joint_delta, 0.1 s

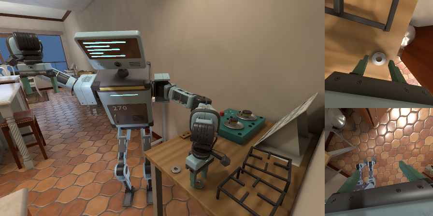R joints 8 123 57 107 -49 107 -134, 374 -324 1196, 0 0 -100, 0 -100 0, 110. L joints 109 39 -76 62 80 -93 -123, 639 352 878, 0 0 -100, 59 -81 0, 57. Torso joints 383. Base. Camera 1063 197 1343, -94 4 -35, 6 100 -2

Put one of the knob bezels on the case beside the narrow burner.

L494499500498498506499500 B500500500
